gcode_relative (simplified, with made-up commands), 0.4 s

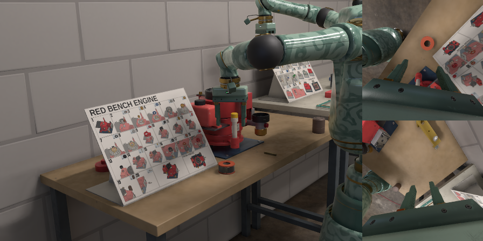R 469 -396 1112, 0 0 -100, 64 -77 0, 34. L 452 234 923, 0 -1 -100, 99 12 0, 73. Base. Camera 66 1514 1263, 39 -89 -24, -92 -39 -5

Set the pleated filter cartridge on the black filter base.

T2 G91 G1 X4.5 Y36.4 Z-79.6 A0.2 B-0.3 C7.2 S72.9
